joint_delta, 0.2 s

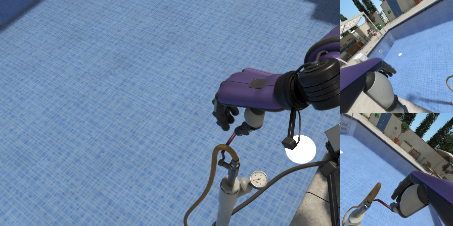R joints 36 2 -41 88 -25 -102 78, 787 -144 553, 10 -11 -99, 69 -71 14, 13, tips 27 61 218, 37 100 220, 7 101 219, -22 102 213, -48 105 191. L joints 39 13 -24 91 8 -81 23, 872 272 602, 1 0 -100, -100 0 -1, 168, tips 26 19 216, 37 -182 218, 7 -183 219, -22 -184 213, -49 -181 180. Torso joints 302. Camera 959 373 1370, 0 -60 -80, -98 16 -13

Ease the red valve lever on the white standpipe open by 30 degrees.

R497501502502501505503491t500504499i500498499m500499499r500499500l500500500
